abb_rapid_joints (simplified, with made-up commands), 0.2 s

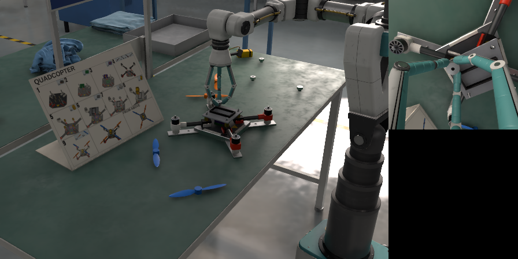R joints 94 5 -90 100 89 -90 -40, 499 157 85, -1 0 -100, -70 71 0, 17, tips 0 -14 199, 13 -1 199, -9 15 199. Torso joints 298. Base. Camera -512 1300 817, 62 -62 -49, -71 -71 0
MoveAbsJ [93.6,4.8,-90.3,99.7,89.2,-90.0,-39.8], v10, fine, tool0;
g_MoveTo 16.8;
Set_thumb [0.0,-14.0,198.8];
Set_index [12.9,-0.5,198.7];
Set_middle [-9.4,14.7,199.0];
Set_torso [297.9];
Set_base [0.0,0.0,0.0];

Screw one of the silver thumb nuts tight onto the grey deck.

MoveAbsJ [93.6,4.7,-90.3,99.5,89.0,-89.9,-39.7], v10, fine, tool0;
g_MoveTo 2.8;
Set_thumb [0.0,-10.6,197.8];
Set_index [8.3,-0.5,197.7];
Set_middle [-6.4,10.2,197.5];
Set_base [0.0,0.1,0.0];
